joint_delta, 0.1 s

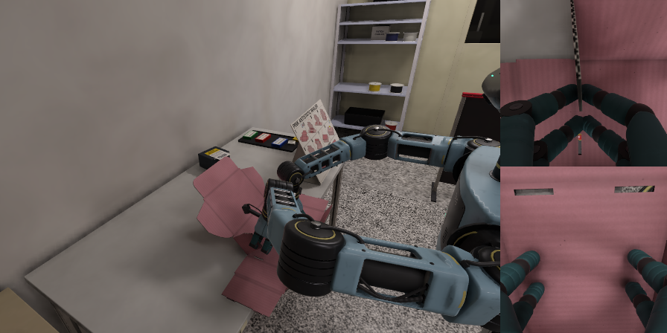R joints 89 10 -101 66 -86 79 52, 535 -23 836, 0 0 -100, -100 -7 0, 83, tips 18 -49 131, 19 50 131, -19 52 131, -19 -50 131. L joints 103 32 -113 92 -93 68 -25, 548 130 874, 24 2 -97, 7 -100 0, 0, tips 19 2 128, 19 -11 129, -19 -5 130, -19 4 131. Torso joints 636. Base. Camera 201 662 1501, 51 -72 -48, -83 -56 -5

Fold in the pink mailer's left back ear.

R490499495492496491499499t501499500i500499501m500498500r500499501 L484468488500485501632500t499485491i500525485m500530480r500470479 T498 B500500500
